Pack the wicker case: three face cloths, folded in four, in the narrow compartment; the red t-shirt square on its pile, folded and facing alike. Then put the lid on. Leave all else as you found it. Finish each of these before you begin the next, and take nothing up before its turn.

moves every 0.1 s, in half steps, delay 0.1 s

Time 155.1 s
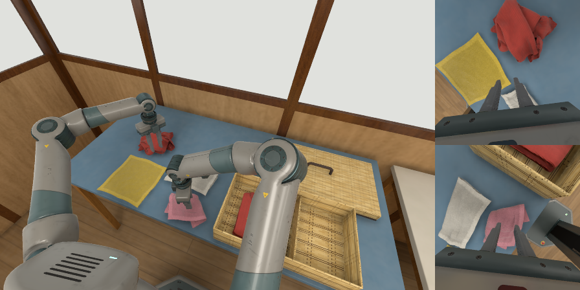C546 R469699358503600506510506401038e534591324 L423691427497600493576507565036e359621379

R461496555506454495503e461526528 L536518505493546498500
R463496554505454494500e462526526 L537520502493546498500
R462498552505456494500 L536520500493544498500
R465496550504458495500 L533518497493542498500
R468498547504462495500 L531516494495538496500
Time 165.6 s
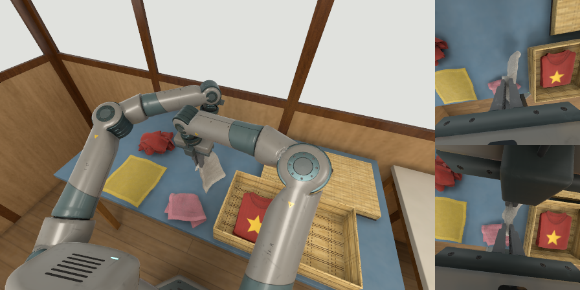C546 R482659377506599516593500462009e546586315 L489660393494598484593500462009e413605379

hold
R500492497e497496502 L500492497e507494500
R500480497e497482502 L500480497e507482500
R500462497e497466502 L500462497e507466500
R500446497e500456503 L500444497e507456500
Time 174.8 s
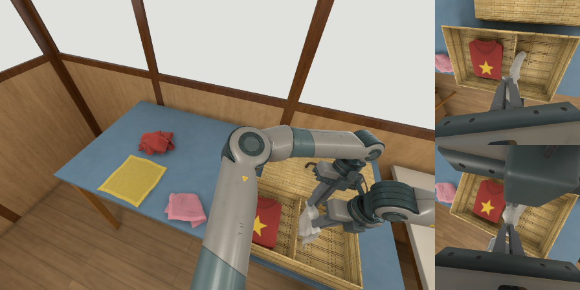C546 R582662317482596519597521490009e667581263 L584662334477596486597521486009e516587328

R524526489500504500500 L527526489500504500500
R530532487500504500500 L533532487500504500500
R532534486502506499500 L536536488500506500500
R535534486502506499500 L537534486502506499500
R537534486502508499500 L542534485502508499500
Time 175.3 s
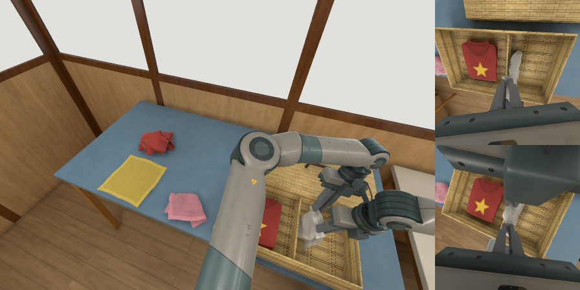C546 R588669315482596521597521486009e671583260 L591669332477596486596521483009e523592328

R542536485499508498500 L546534485500508497500e550524489
R545536486499510498500 L552536485500510497500
R547536486498510497500 L555538486499510496500
R549536488499512496500 L555536486501512494500
R546534487499512496500 L553534487501510494500
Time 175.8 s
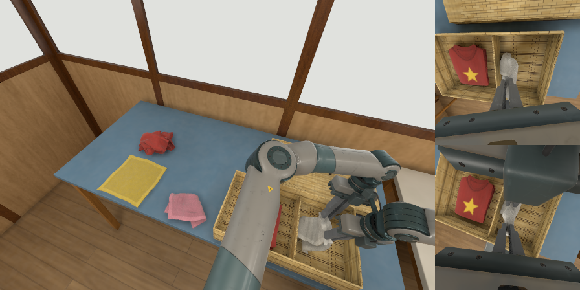C546 R598677312485597521596519479009e678588257 L602677330477597487595519476009e534597326

R543534487499512496500e520516487 L550534487501510494500
R540534487499510496500e516512488 L547534486499510496500
R540532490498510494500 L546532487499510496500
R540532490498510494500 L543534487499510496500
R540532490498510491500 L543532487500508493500e543528484
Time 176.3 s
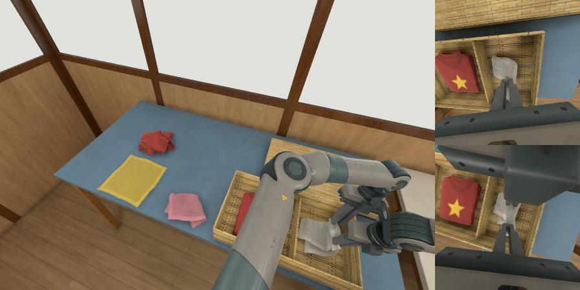C546 R606684310489597521595516472009e681590254 L612684327479597488594516469009e542603323

R539532488498510491500 L543532487498508491500
R537530489498510491500 L541530488498508491500
R531528491497510492500 L537528489498508491500
R527524492497508492500 L531524491498506491500
R521518494498506494500 L522518493
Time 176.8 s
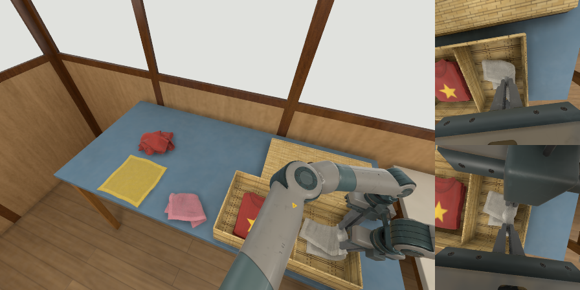C546 R614691308496598520593511465008e683592253 L621691325483598488592511464009e549608320

R514512495499504496500 L514512495499504496500
L506504495
hold
R499498498 L499498498
hold
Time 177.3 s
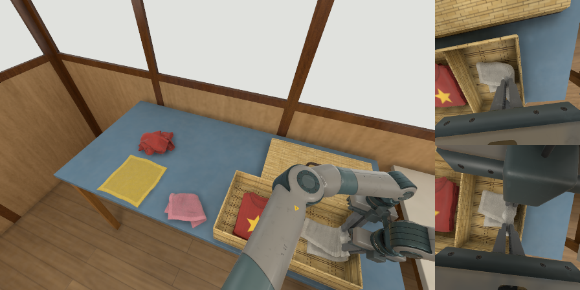C546 R617693308498598519593509463008e684594253 L624693324485598488592509462008e551611319

hold
hold
hold
R497498500 L496498498
L494498499
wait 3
L499498498
hold
R494494499 L496494498
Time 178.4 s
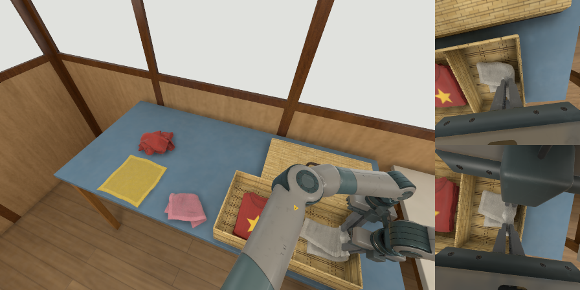C546 R617693308498598519593509463008e684594253 L624693325485598488592509462008e551611319

R490486500 L491486502
R482472503 L484472505499500498500
R475456507499500498500 L475456507e477474510
R469440512 L467440510e467464513
R461428515499500496500 L460426513499500498500e461456515
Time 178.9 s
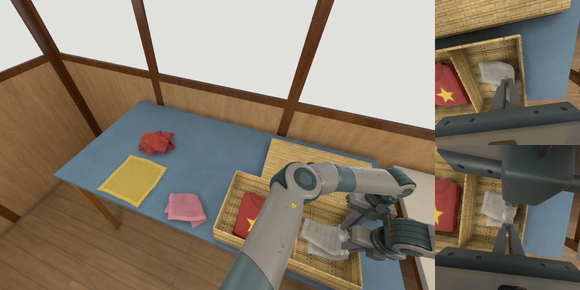C546 R615688309498598519593509463008e681590254 L621689325486598487592508462008e546606321

R457418516 L457418516498500497500e455456517
R452414517499500496500 L452412517e451452515
R454412515 L454414515498500497500e451452512
R455414514498500497500 L457416516
R460418513 L458418515498498497500
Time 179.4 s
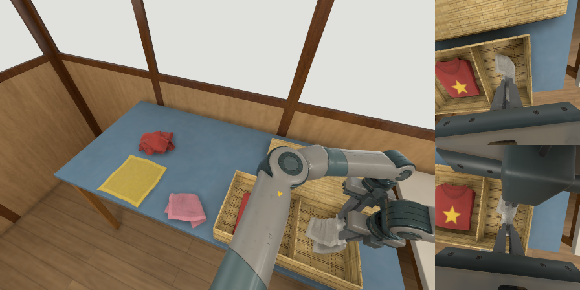C546 R606671313501598519593506463008e673578257 L612671329488598487592506462008e536595324

R460420513498502497500e456454511 L460420513
R458420515 L458418515
R458416515499500496500 L458414515500500497500
R457412516499500496500 L457410516499500496500e460456500
R458410515499500496500 L457410516e460456498
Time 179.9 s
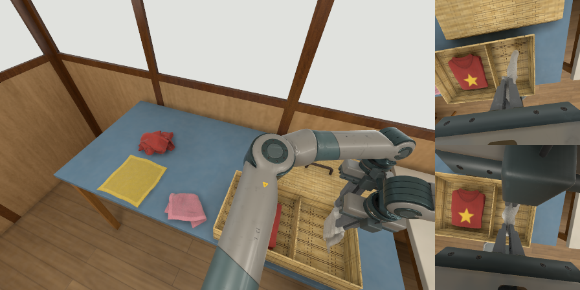C546 R597654316503598517593504463008e663569259 L604654333490598486593504462008e526587326

R458410515499500496500 L457412513498500497500e466458496
R460416513499500496500 L460416513498500497500e469466496
R463422511 L465422510e474470495
R469432509 L467430510e478474494
R475444507500500497500 L475444507499500498500e485480494
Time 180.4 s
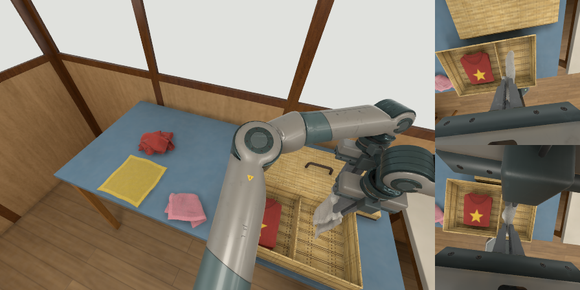C546 R589636319505598516593501463008e654560259 L596637336492598484593501462008e518578325

R482458506 L482458506
R490474503 L490474503
hold
R499494498
hold
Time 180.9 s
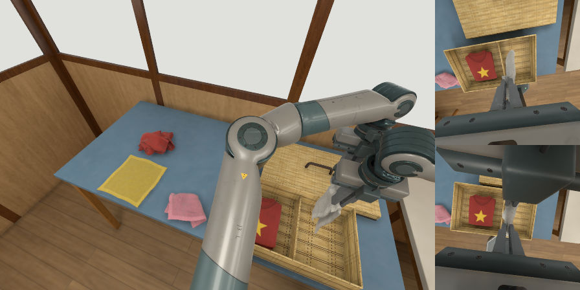C546 R586630321506598517593500463008e650558259 L592630337493598484593501462008e517576324

hold
L499498496502500499500
hold
R500500497
R500500497499500498500 L499498498
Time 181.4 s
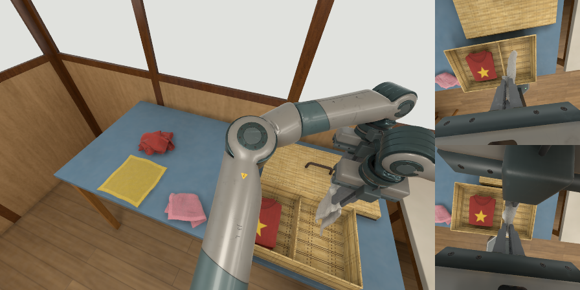C546 R586629321506598517593500463008e650558259 L593630337493599484593500462008e516575324

hold
R500498497
hold
hold
hold
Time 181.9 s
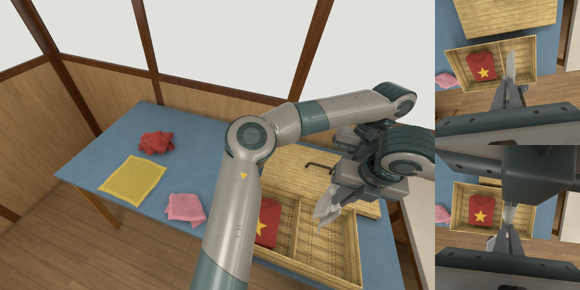C546 R586630321507598516593500463008e650558260 L592630337493599484593500462008e516575324

hold
hold
hold
B500503500
B501508500
